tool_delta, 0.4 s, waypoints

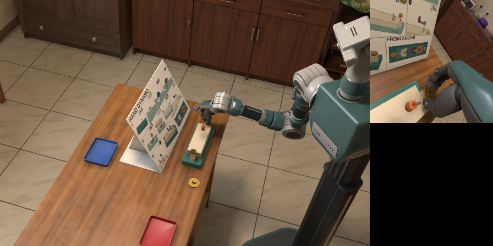R 175 1391 1436, -1 100 0, -26 0 97, 18, tips 14 31 124, 24 64 125, 6 62 125, -9 40 58, -21 40 52. Base. Camera 1481, 4 70 71, 100 -6 0

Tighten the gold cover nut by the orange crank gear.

R500500500500499508485t502507498i499496499m501496498r499502498l500502498 B500500500
